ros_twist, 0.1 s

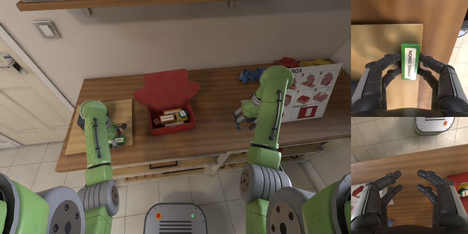R 458 -301 171, 0 0 -100, 0 100 0, 32, tips 18 -24 146, 18 24 147, -18 24 147, -18 -24 147. L 446 307 29, 0 0 -100, -99 -13 0, 30, tips 18 24 146, 18 -23 146, -18 -23 146, -18 23 146. Base. Head 0 55. Camera 105 0 731, 57 0 -82, 0 -100 0

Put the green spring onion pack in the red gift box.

right_twist: {linear: {x: 0.000, y: 0.000, z: 0.000}, angular: {x: 0.00, y: 0.00, z: 0.00}}
right_gripper: {position: 0.032}
right_thumb: {thumb_x: 0.000, thumb_y: 0.000, thumb_z: 0.000}
right_index: {index_x: 0.000, index_y: 0.000, index_z: 0.000}
right_middle: {middle_x: 0.000, middle_y: 0.000, middle_z: 0.000}
right_ring: {ring_x: 0.000, ring_y: 0.000, ring_z: 0.000}
left_twist: {linear: {x: 0.000, y: 0.001, z: 0.147}, angular: {x: 0.00, y: 0.00, z: 0.00}}
left_gripper: {position: 0.015}
left_thumb: {thumb_x: 0.000, thumb_y: 0.000, thumb_z: 0.000}
left_index: {index_x: 0.000, index_y: 0.000, index_z: 0.000}
left_middle: {middle_x: 0.000, middle_y: 0.000, middle_z: 0.000}
left_ring: {ring_x: 0.000, ring_y: 0.000, ring_z: 0.000}
cmd_vel: {linear: {x: 0.000, y: 0.000}, angular: {z: 0.00}}
head: {pan: 0.00, tilt: 0.00}
